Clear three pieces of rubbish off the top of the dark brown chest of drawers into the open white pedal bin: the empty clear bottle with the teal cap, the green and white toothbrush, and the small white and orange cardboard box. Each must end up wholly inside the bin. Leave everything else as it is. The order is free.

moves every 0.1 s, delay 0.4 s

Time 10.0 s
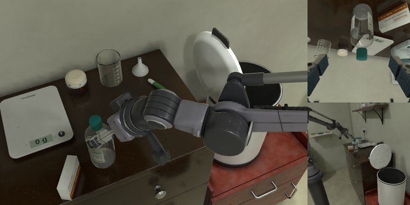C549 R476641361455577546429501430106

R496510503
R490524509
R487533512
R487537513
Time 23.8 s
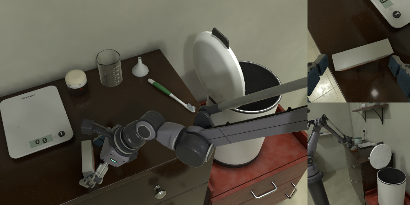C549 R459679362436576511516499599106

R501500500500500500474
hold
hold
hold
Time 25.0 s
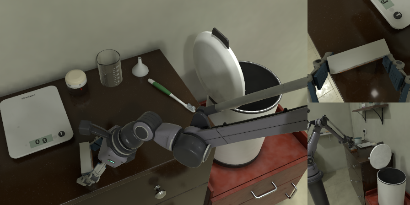C549 R459675361436576511516499599089

hold
hold
R519500503499502500500
R538500507498505500500
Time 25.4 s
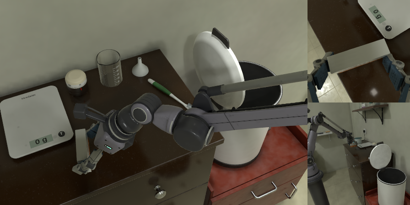C549 R459665362436576511516499599088

R548501510497506500500
R551501511497506499500
R553501511497506498500
R553502511497506498500
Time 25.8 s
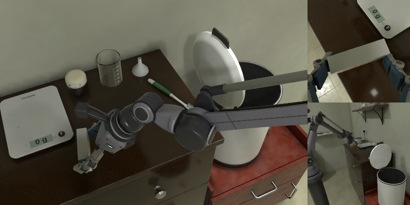C549 R465665363436576512518500598088

R552502511498507499500
R552501511498507499500
R551501512497507499500
R552502512497506499500
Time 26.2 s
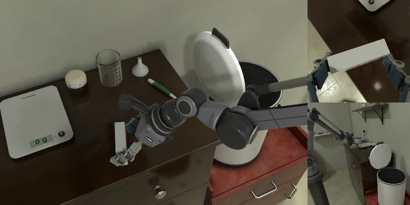C549 R487665367438577514527505596088

R551502512498506499500
R551503513498507499500
R551504514498508499500
R551504516498507499500
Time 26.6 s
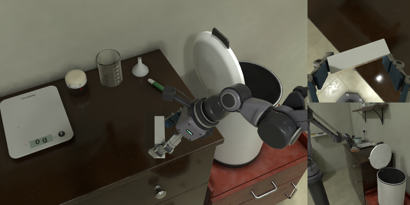C549 R510666372440578517537508593088

R550505518497507499500
R549507520497508499500
R547508522498508499500
R547509524498507499500
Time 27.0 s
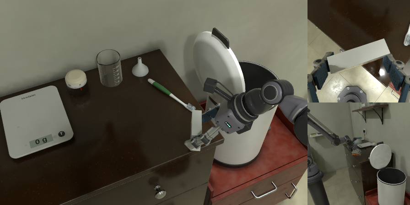C549 R533667378443579521546511588088

R545510527497507499500
R544511529497507499500
R541512532498507499500
R539512536498507499500
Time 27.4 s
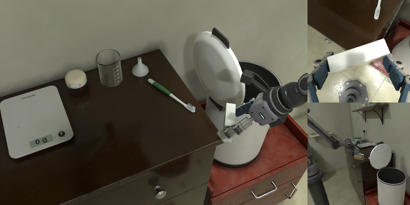C549 R554670386445580524556514582088

R535514539497507499500
R531516541497507499500
R525518543496507498500
R519520545495507498500
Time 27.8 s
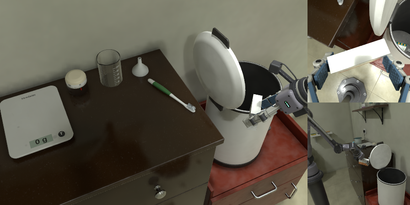C549 R573675399448581526564517575088

R510523545495508497500
R502526545495509496500
R494528544494509495500
R488530541494509495500
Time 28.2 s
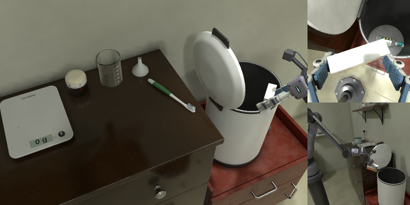C549 R586682417452584526572520567088

R485533538494509494500
R484535536494509494500
R486538533493509494500
R487540531493509494500
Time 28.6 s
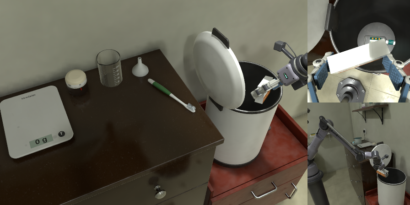C549 R586694437460589524581522555088

R489539528494509494500
R491535524495508494500
R493528518496506495500
R495520512497504497500
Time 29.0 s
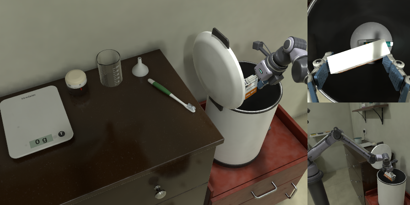C549 R580710452471594519589519541088

R498510506
hold
hold
hold
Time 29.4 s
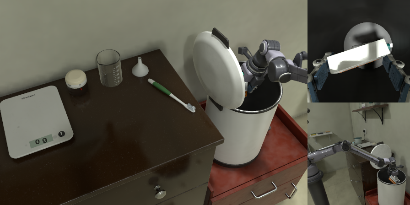C549 R576724462481597514594515530088

R500500500500500500518
hold
hold
hold
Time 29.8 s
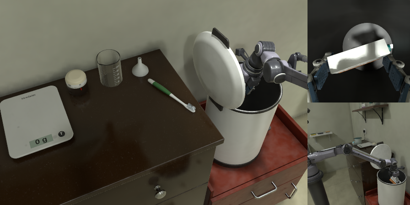C549 R576726463481597513595514529088

hold
hold
hold
hold
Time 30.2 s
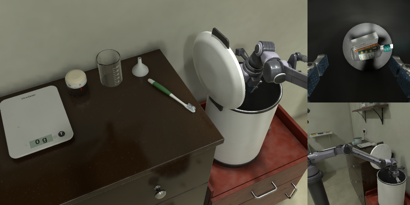C549 R576726463481597513595514529106

R504484491503498501500
R508467481505496503500
R511461473507495504500
R512461470508494505500
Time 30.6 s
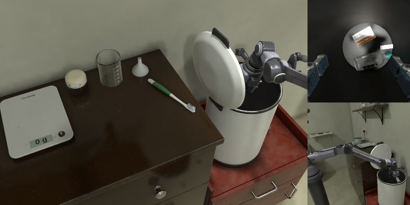C549 R576726463481597513595514529106

R513463466508494505500
R515465464508495504500
R516468462508495504500
R517470461508495504500
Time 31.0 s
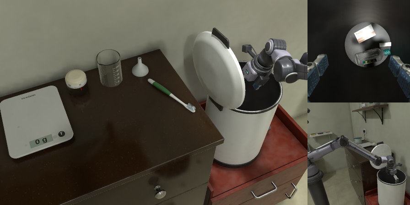C549 R579712454476595521592516536106

R514471460507496503500
R509471458507496503500
R502471458507496502500
R495471458506496502500
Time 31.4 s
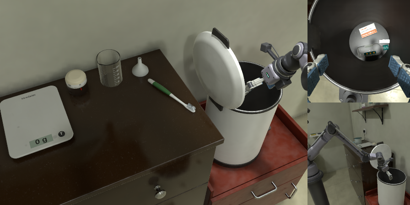C549 R586697438468590530588516546106

R486472461505497501500
R478472464504497501500
R471473467503497500500
R466473470503497500500
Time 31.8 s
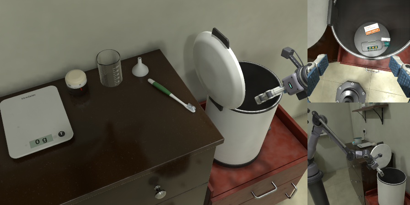C549 R588684419463585538584514553106

R462474473503498500500
R460476476502498500460
R458476480502497500460
R456477483502497500460
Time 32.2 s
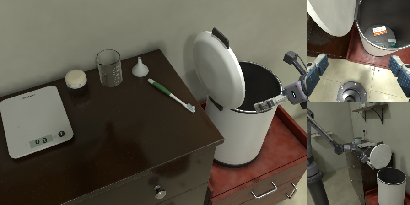C549 R578672404461582541582511557106

R454480490503496500500
R451483498503496500500
R452489510503496500500
R454496522503496500500
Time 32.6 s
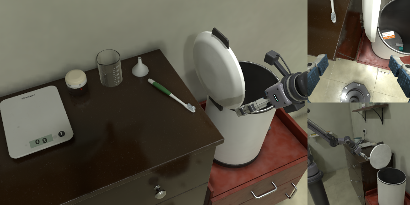C549 R560661394460581543580508560106

R459504531503496501460
R464510536503497501483
R469515539503497501500
R472519539503497501500
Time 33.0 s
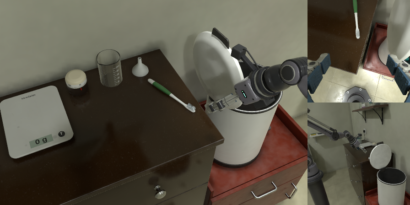C549 R539655395458580544576504565079

R477520535503498500500
R481519528503498500500
R489512516
hold
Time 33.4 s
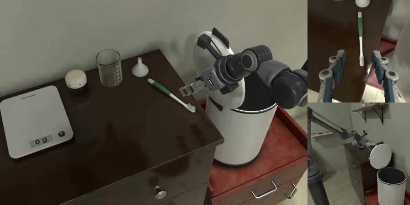C549 R524660412456577545573502568050

hold
hold
hold
hold
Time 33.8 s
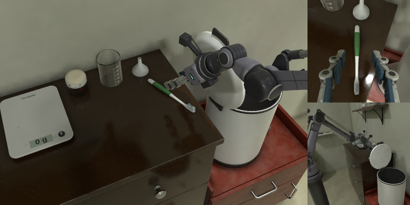C549 R517666422455576547571500570050

R491514507
R483528513
R482530514499499500500
R486525512
R490517509500500500500
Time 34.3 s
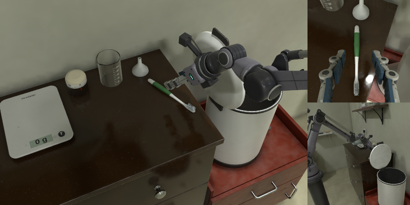C549 R517667422455576547571500570050

R494509506
R498504502
hold
R500500500
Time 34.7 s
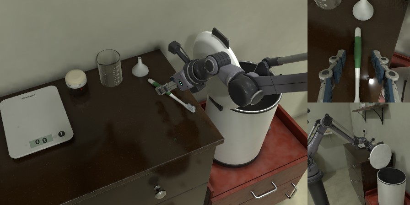C549 R510679428454576546571500571050

R500500500500500500460
R500500500500500500460
R500500500500500500460
R500500500500500500467
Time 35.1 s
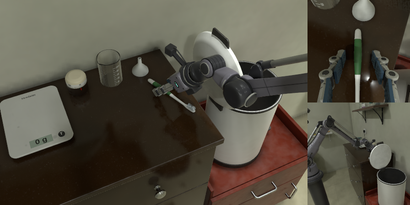C549 R509680429454576546571500570050

hold
hold
hold
hold
